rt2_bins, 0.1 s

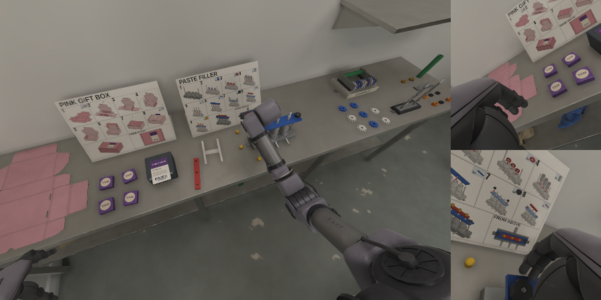R 574 -452 148, 0 0 -100, 74 -67 0, 40, tips 14 19 124, 23 74 125, 5 74 125, -12 42 62, -27 39 56. L 443 359 216, 0 0 -100, -100 0 0, 96, tips 15 12 123, 26 -105 124, 5 -106 125, -16 -106 122, -40 -102 103. Base. Head -34 58. Camera 217 -39 776, 44 -30 -85, -56 -83 0

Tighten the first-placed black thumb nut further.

0 128 128 131 128 128 128 144 128 127 128 128 130 128 128 130 128 128 128 128 128 127 129 128 128 128 128 128 128 0 128 128 128 128 128 128 128 128 128 128 128 128 128 128 128 128 128 128 128 128
